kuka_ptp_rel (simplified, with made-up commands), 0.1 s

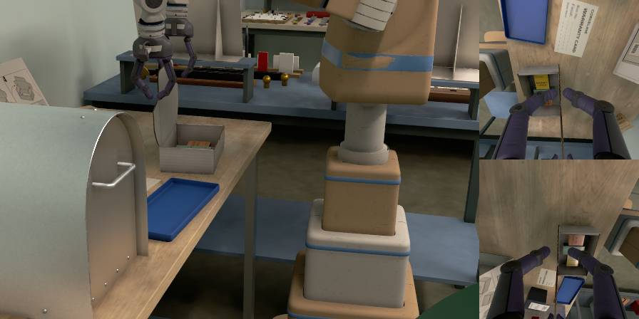R joints 108 -6 -132 41 -65 49 -40, 521 -121 205, -2 14 -99, -100 -6 1, 28, tips 0 -23 146, 0 22 147. L joints 109 4 -121 57 -67 36 -30, 505 137 204, 1 -14 -99, 100 6 0, 7, tips 0 14 143, 0 -10 142. Torso joints 535. Base. Camera 68 1610 580, 15 -93 -33, -99 -16 2

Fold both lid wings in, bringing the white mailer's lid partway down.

R: PTP_REL {A1 -1.03, A2 0.15, A3 0.31, A4 0.11, A5 0.59, A6 -1.09, A7 0.28}
R: GRIP(27.6)
L: PTP_REL {A1 -1.05, A2 0.18, A3 0.03, A4 0.16, A5 0.67, A6 -0.97, A7 0.18}
L: GRIP(27.7)
